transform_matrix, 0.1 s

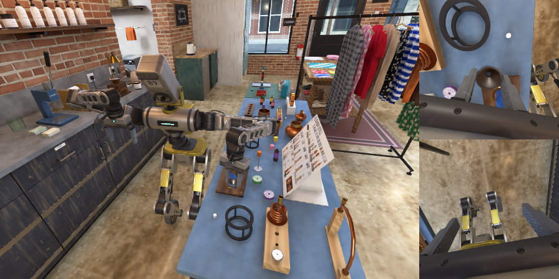R 315 -134 281, 0 0 -100, 0 -100 0, 110. L 379 388 166, 8 -3 -100, -38 -92 -1, 41. Base. Camera 1010 453 751, -83 -21 -51, -22 97 -4
right matrix: 1.000 -0.001 0.000 0.315 -0.001 -1.000 0.002 -0.134 0.000 -0.002 -1.000 0.281; gripper: 0.110
left matrix: 0.920 -0.384 0.077 0.379 -0.383 -0.923 -0.025 0.388 0.081 -0.007 -0.997 0.166; gripper: 0.041
base: 0.000 0.000 0.000

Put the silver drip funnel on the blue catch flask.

left matrix: 0.914 -0.398 0.072 0.373 -0.397 -0.917 -0.032 0.379 0.079 0.001 -0.997 0.162; gripper: 0.031
